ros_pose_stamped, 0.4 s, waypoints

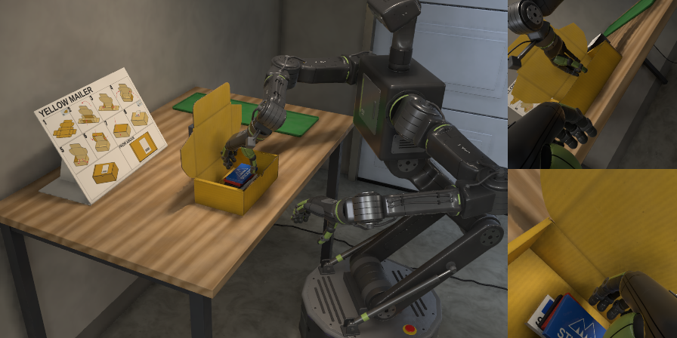R 504 82 874, -10 -16 -98, 84 -54 0, 63, tips 15 8 125, 21 86 126, 4 86 126, -13 82 122, -28 85 110. L 353 381 846, 29 -24 -93, -39 86 -34, 60, tips 15 -9 125, 21 -84 125, 4 -84 125, -13 -85 122, -27 -87 109. Base. Camera 670 1509 1655, -13 -87 -48, -99 14 1
right_pose: {position: {x: 0.5041, y: 0.0823, z: 0.8737}, orientation: {x: 0.874, y: 0.477, z: -0.083, w: 0.046}}
right_gripper: {position: 0.0633}
right_thumb: {thumb_x: 0.0151, thumb_y: 0.0077, thumb_z: 0.1245}
right_index: {index_x: 0.0207, index_y: 0.0858, index_z: 0.1256}
right_middle: {middle_x: 0.0041, middle_y: 0.0861, middle_z: 0.1256}
right_ring: {ring_x: -0.0129, ring_y: 0.0818, ring_z: 0.1221}
right_little: {little_x: -0.0276, little_y: 0.0845, little_z: 0.1096}
left_pose: {position: {x: 0.3532, y: 0.3811, z: 0.8459}, orientation: {x: -0.222, y: 0.956, z: -0.151, w: 0.115}}
left_gripper: {position: 0.0597}
left_thumb: {thumb_x: 0.0148, thumb_y: -0.0094, thumb_z: 0.1245}
left_index: {index_x: 0.0213, index_y: -0.0841, index_z: 0.1250}
left_middle: {middle_x: 0.0036, middle_y: -0.0841, middle_z: 0.1251}
left_ring: {ring_x: -0.0126, ring_y: -0.0846, ring_z: 0.1217}
left_little: {little_x: -0.0273, little_y: -0.0866, little_z: 0.1094}
base: {forward: 0.0000, left: 0.0000, turn_left: 0.000}

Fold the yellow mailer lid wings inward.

right_pose: {position: {x: 0.4868, y: 0.0604, z: 0.9150}, orientation: {x: 0.832, y: 0.548, z: -0.062, w: 0.058}}
right_gripper: {position: 0.0685}
right_thumb: {thumb_x: 0.0151, thumb_y: 0.0050, thumb_z: 0.1245}
right_index: {index_x: 0.0207, index_y: 0.0895, index_z: 0.1254}
right_middle: {middle_x: 0.0041, middle_y: 0.0890, middle_z: 0.1256}
right_ring: {ring_x: -0.0129, ring_y: 0.0886, ring_z: 0.1219}
right_little: {little_x: -0.0268, little_y: 0.0883, little_z: 0.1092}
left_pose: {position: {x: 0.3524, y: 0.3809, z: 0.8463}, orientation: {x: -0.223, y: 0.956, z: -0.149, w: 0.115}}
left_gripper: {position: 0.0601}
left_thumb: {thumb_x: 0.0149, thumb_y: -0.0095, thumb_z: 0.1246}
left_index: {index_x: 0.0215, index_y: -0.0848, index_z: 0.1256}
left_middle: {middle_x: 0.0036, middle_y: -0.0839, middle_z: 0.1250}
left_little: {little_x: -0.0274, little_y: -0.0863, little_z: 0.1093}
base: {forward: 0.0001, left: 0.0002, turn_left: 0.000}
